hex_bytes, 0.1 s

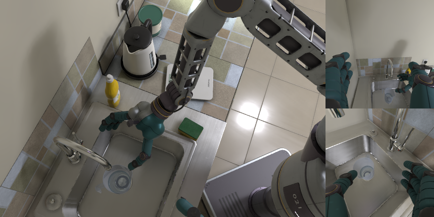R -132 1220 322, -63 67 -38, -53 -2 85, 161, tips 0 -96 232, 37 95 235, 0 94 234, -37 93 235. L 18 753 -54, -86 7 50, 50 -2 86, 202, tips 0 120 232, 37 -117 234, 0 -117 234, -37 -117 234. Camera 2204, 3 93 37, 100 -3 0

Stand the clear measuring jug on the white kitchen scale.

77172587A8237E97DF33D8008008008008008008008008008008008007FF802807800800800000800800800800800800800800800800800800
